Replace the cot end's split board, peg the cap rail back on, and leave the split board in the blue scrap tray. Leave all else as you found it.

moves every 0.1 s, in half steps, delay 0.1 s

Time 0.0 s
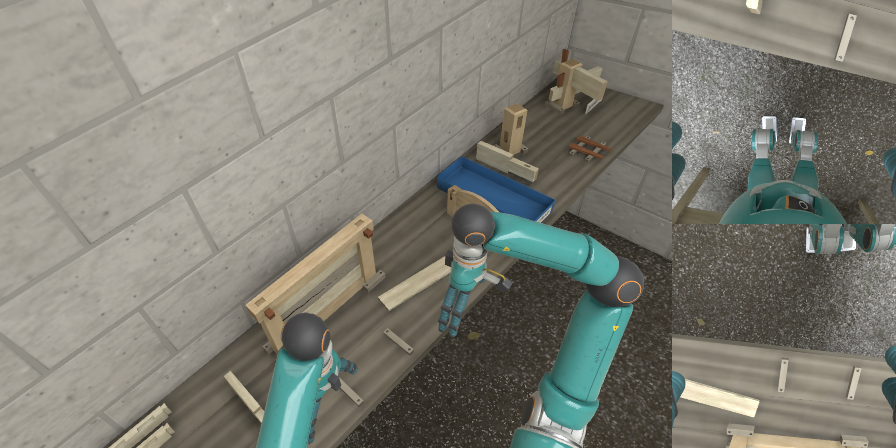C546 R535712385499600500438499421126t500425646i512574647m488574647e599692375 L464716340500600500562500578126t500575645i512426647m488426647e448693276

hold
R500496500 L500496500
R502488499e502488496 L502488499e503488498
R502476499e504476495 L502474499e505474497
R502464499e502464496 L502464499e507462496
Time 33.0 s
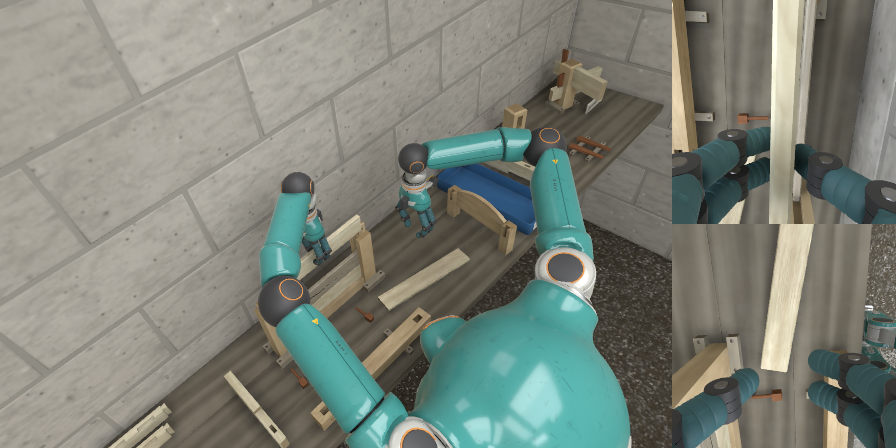C546 R518738465499600500568500426031t500475646i512524647m488523647e593683464 L454730438499600500434500575007t500512645i512488646m488488646e445669362

R467498492 L479498417
R441498486 L451500418
R418500479 L432502417
R404498476 L425504417
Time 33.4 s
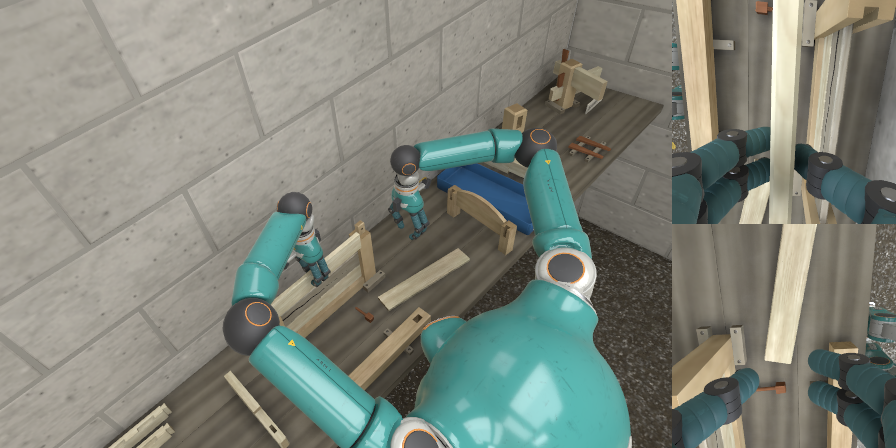C546 R509738463499600499568500426031t500475646i512524647m488523647e582684465 L448729420499600500434499575007t500512645i512488646m488488646e434665344

R396498474e394498491 L423502418
R393498473e391496481 L426502419
R391498474e391500474 L426502419
R391496474e393502466 L426500419
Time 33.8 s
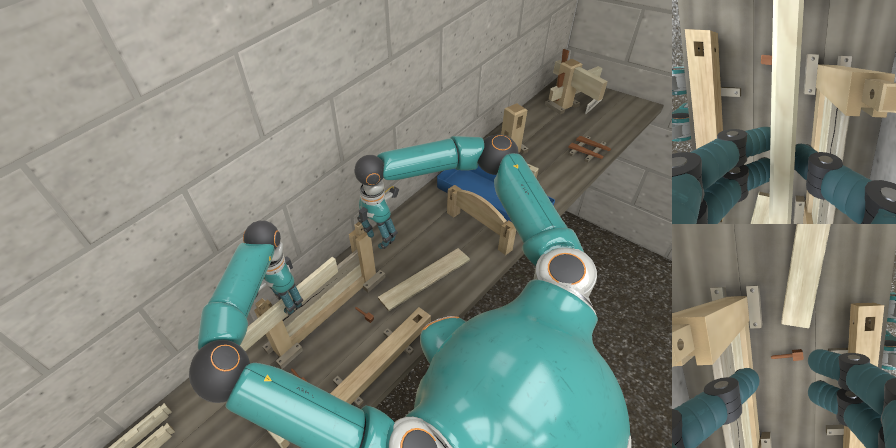C546 R486738457500600499568500426031t500475646i512524647m488523647e558684462 L432730402500600500434500575007t500512645i512488646m488488646e425666326

R394500475e395506458 L426502419
R400504476e401508452 L426500419
R405514478e405514447 L427502420
R416534480e415524448 L434504428
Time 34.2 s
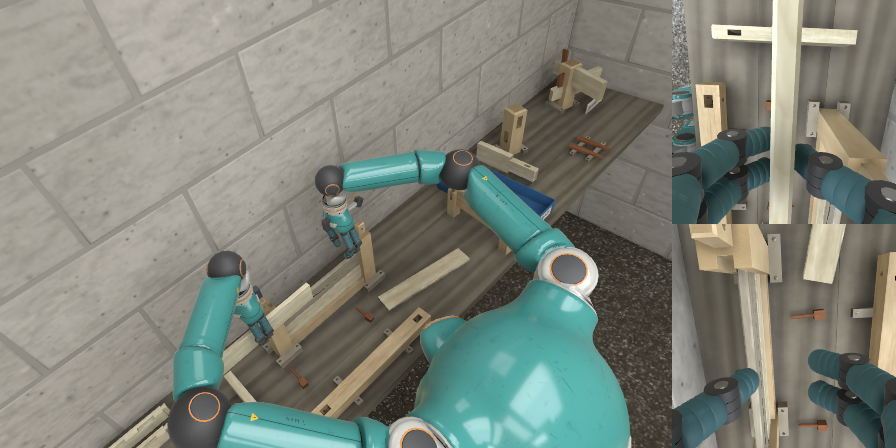C546 R464738451500600499568500426032t500475646i512524647m488523647e536686451 L416730385500600500434500575007t500512645i512488646m488488646e422668308

R429550486e429532451 L443500439
R447568492e447540462 L461498458500500500500
R463580496e461546474 L478500476
R478582499e477546486 L492500491
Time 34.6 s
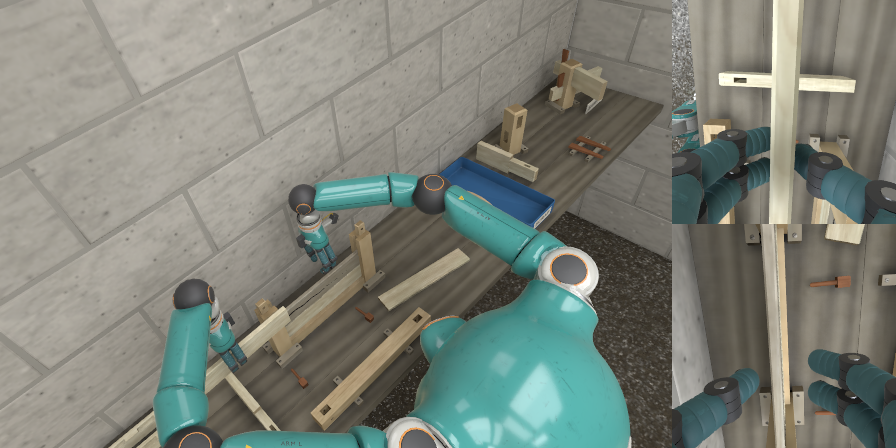C546 R450750448500600500568500426032t500475646i512524647m488523647e524694442 L405731373500600500434500575007t500512645i512488646m488488646e422670300

R487576501e486542492
R493568500e492536495
R500558500 L500500500
R500538500
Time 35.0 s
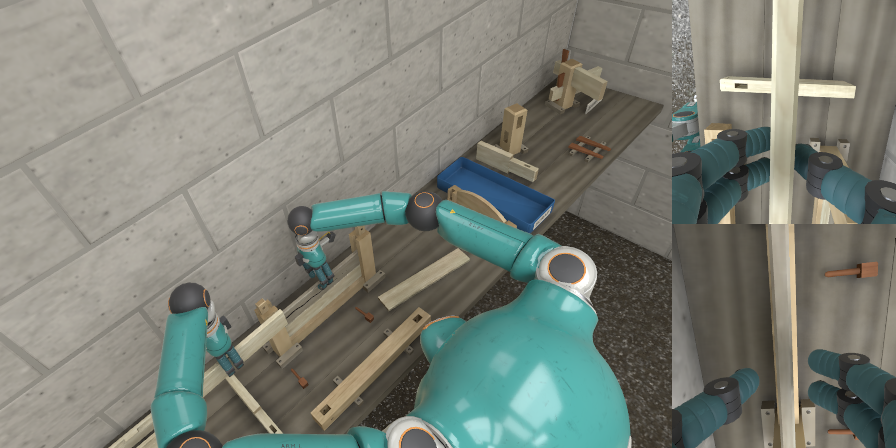C546 R448766448500600500568500426032t500475646i512524647m488523647e522702440 L405731372500600500434500575007t500512645i512488646m488488646e422670299

R500526500
hold
hold
hold
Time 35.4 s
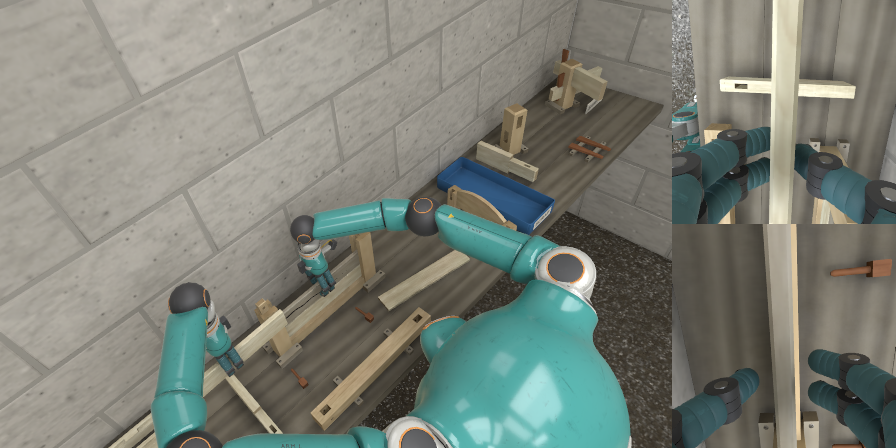C546 R448771448499600500568500426032t500475646i512524647m488523647e522704440 L405731372500600500434500575007t500512645i512488646m488488646e422670299

Rt500505500i500495500m500495500 Lm500512495
hold
Rt500505500i500495500m500495500
Rt500505500i500495500m500495500
Rt500505500i500495500m500495500
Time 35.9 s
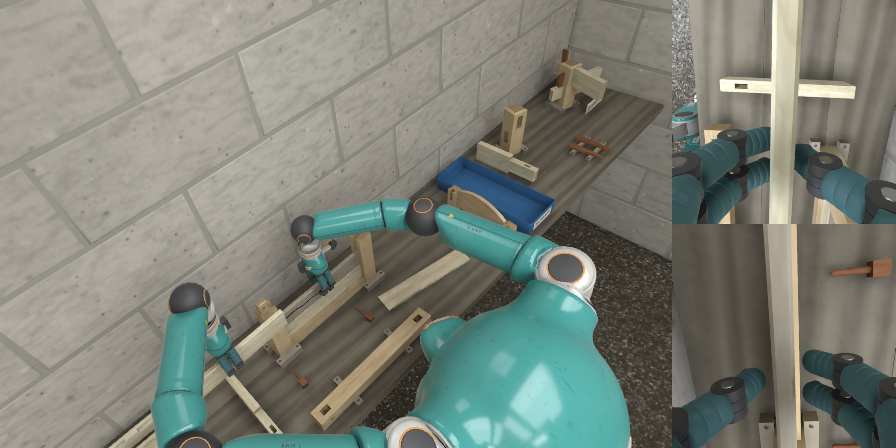C546 R448771448499600500568500426022t500480646i512519647m488519647e522704440 L405731372500600500434500575007t500512645i512488646m488488646e422670300

Rt500505500i500495500m500495500
Rt500505500i500495500m500494500
Rt500505500i500495500m500495500
Rt500506498i500495498m500495498
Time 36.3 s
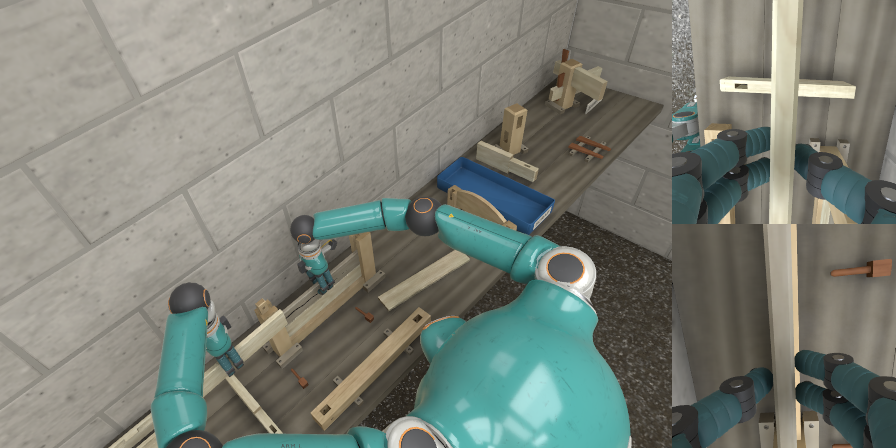C546 R448771448499600500568500426010t500486646i512514647m488513647e522704440 L405731372500600500434500575007t500512645i512488646m488488646e422670300

Rt500512495i500491496m500491496
Rt500514493i500490495m500489495
R500496500t500512494i500491496m500491496
R500482500t500512494m500490496
R500462500t500513495i500490497m500489496
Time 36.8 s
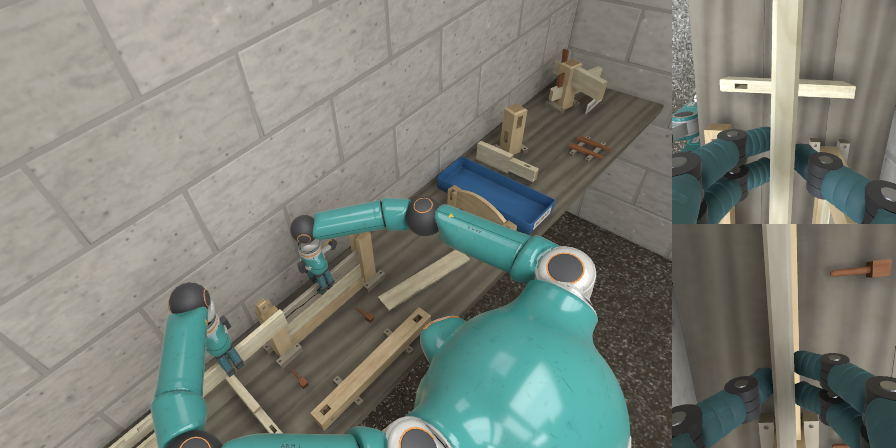C546 R448769448499600500568500426007t500488645i512512646m488512646e522703440 L405731372500600500434500575007t500512645i512488646m488488646e422670300

R500440500t500513494i500489496
R500420500
R500408500
R500404500
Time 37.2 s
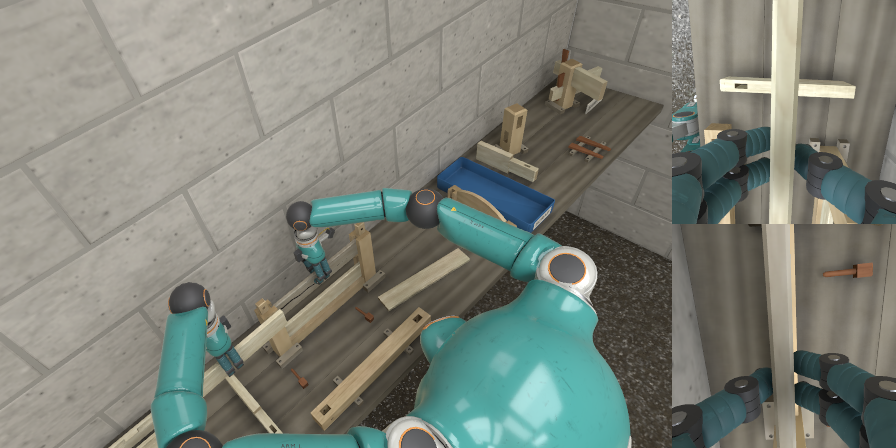C546 R448753448499600500568500426007t500488645i512512646m488512647e523695440 L405731372500600500434500575007t500512645i512488646m488488646e422670299

R500404500e496446486
R502406499t500512495i500490496m500490496e493446481
R511414491e503452493
R523430477e523460512
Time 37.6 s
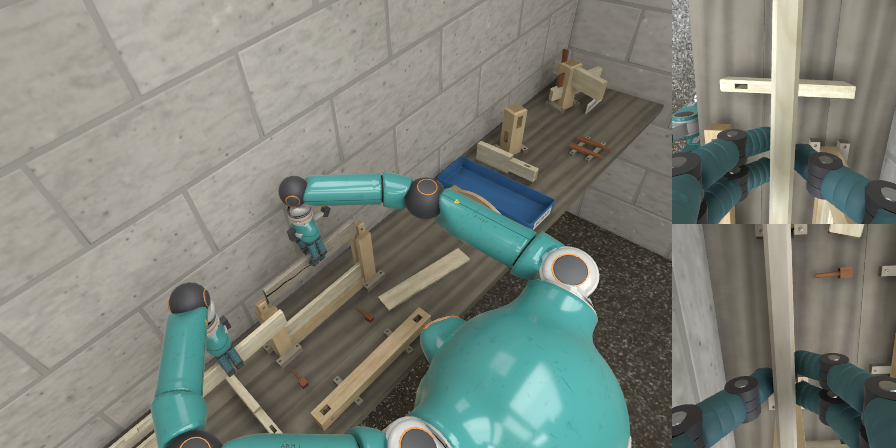C546 R448733447499600500568501426007t500488645i512512646m488512647e523684438 L405731372500600500434500575007t500512645i512488646m488488646e422670299

R543454467499502498500e544468534
R564472462500504500500i500491497
R576490475500510500500t500511495
R583496499499514498500
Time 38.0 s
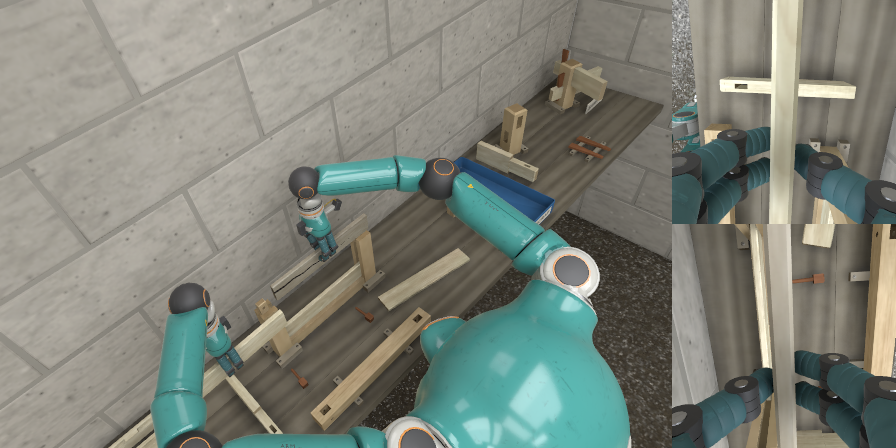C546 R460727441499600500565501424007t500488645i512512647m488512647e535679448 L405731372500600500434500575007t500512645i512488646m488488646e422670300

R586500528499520498500m500491496
R586502551499524498500e588496545
R587502564497526499500e589496540
R587502567497528499500e590498534
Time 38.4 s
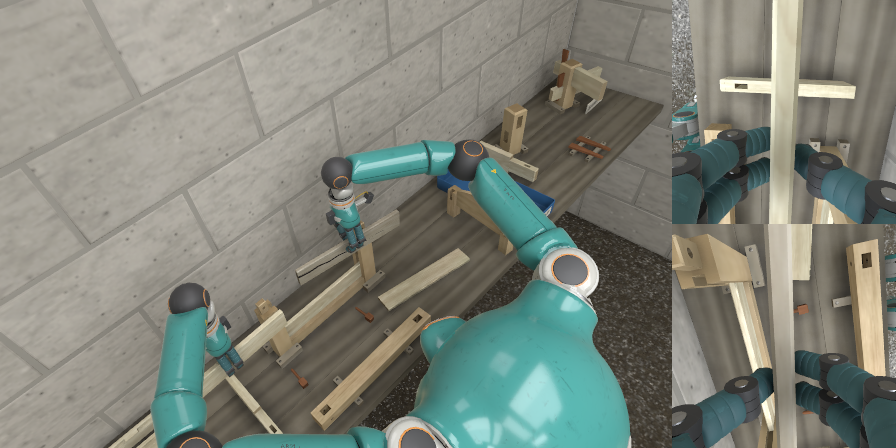C546 R479727450499600500551501414007t500488645i512512647m488512646e553678458 L405731372500600500434500575007t500512645i512488646m488488646e422670299

R588504569499528498500e589502528
R588502569502528499500e588502522
R587500567502528499500e585502514
R587504567499526498500e581504510
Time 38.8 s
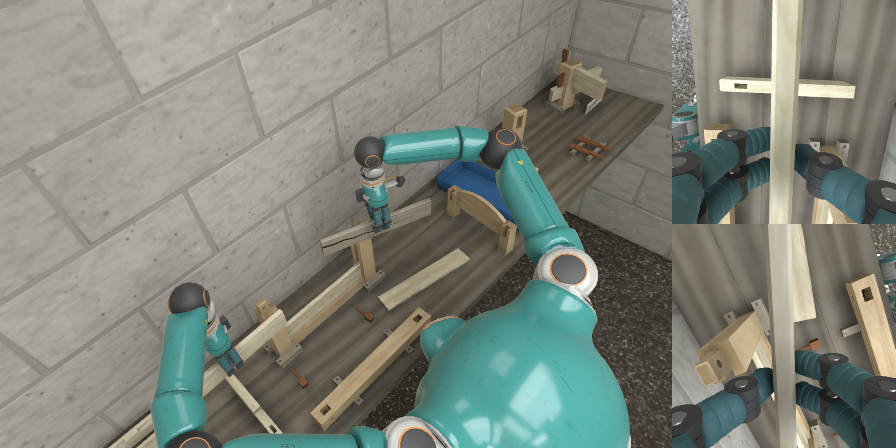C546 R498728465499600500532500405007t500488645i512512647m488512646e573679463 L405731372500600500434500575007t500512645i512488646m488488646e422670300

R586500570500526500500e580502506
R585504568500526500500e575504502
R585500568500528500500e572502496
R587500567500528500500e566502493
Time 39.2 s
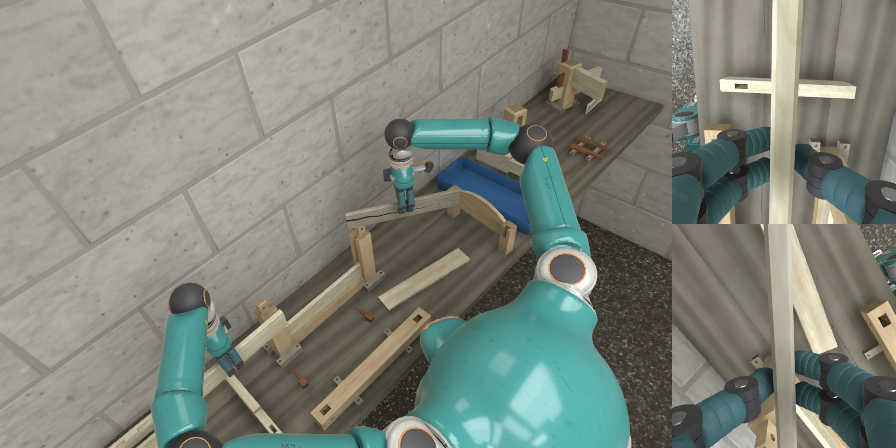C546 R516728480499600500512500401007t500488645i512512647m488512646e589679464 L405730372500600500434500575007t500512645i512488646m488488646e422670299

R588504569499528498500e560504492
R585500568500526500500e555502491 Li500509497m500513494
R585502568502526499500e552506490
R587504567502528499500e545504489
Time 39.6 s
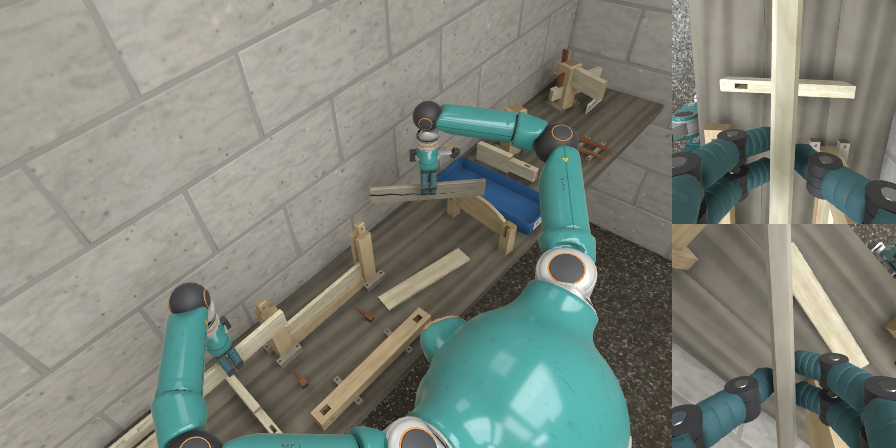C546 R535728495499600500492500400007t500488645i512512647m488512646e602680462 L405731372500600500434500575007t500512645i512487646m488488646e422670300

R584508566503528498500e538502489
R579514567507528496500
R575528567510528494500
R571538565514528492500
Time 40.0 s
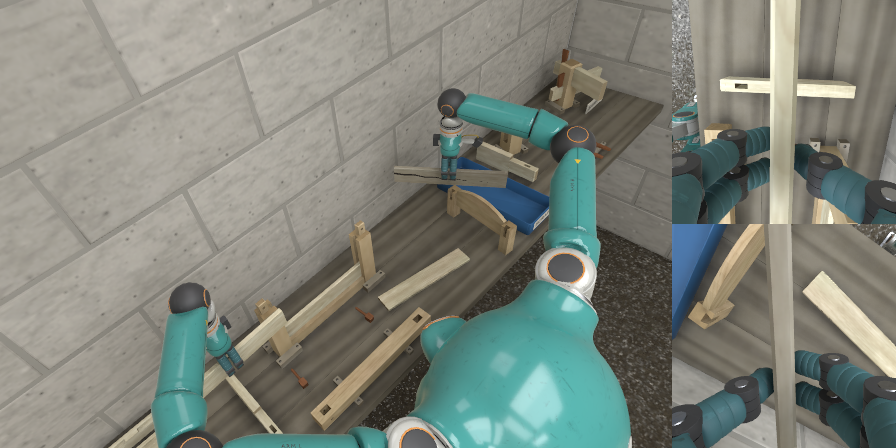C546 R552732510502600504471505404007t500488645i512512647m488512646e609682460 L405731372500600500434500575007t500512645i512487646m488488646e422670300

R567546562517528490500
R563554563521528488500
R560560562522528487500
R559564560524526486500
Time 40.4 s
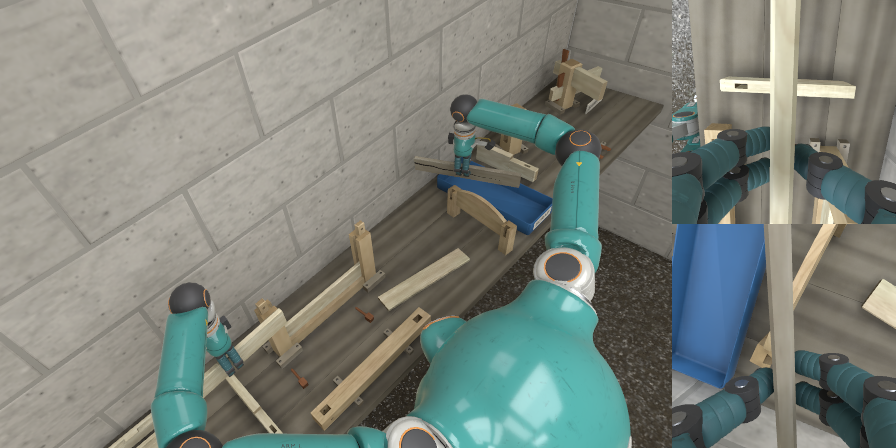C546 R567744524513598517453521414007t500488645i512512647m488512646e611685460 L405731372500600500434500575007t500512645i512487646m488488646e422670300

R557566561523528484500e492518507
R559566563523528484500e485520509
R555562560524526486500
R553556557522524487500
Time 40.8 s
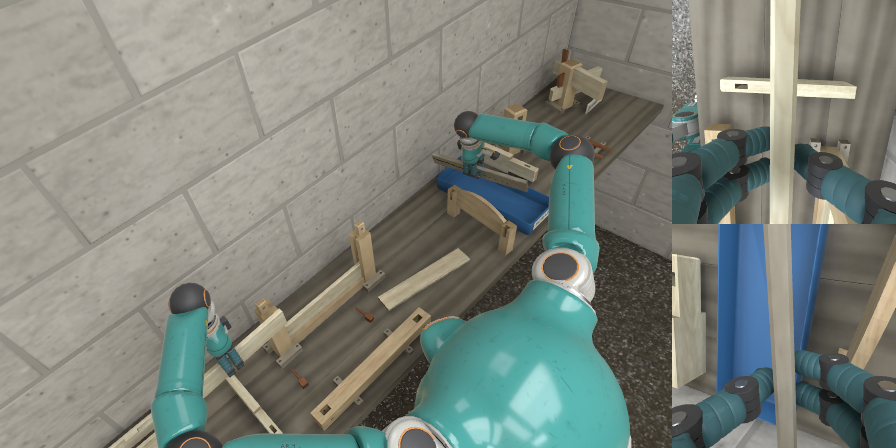C546 R580757538528591529441540430007t500488645i512512647m488512646e609690463 L405731372500600500434500575007t500512645i512487646m488488646e422670299

R542550543517520490500
R526532529512514493500
R515516517507508496500
hold
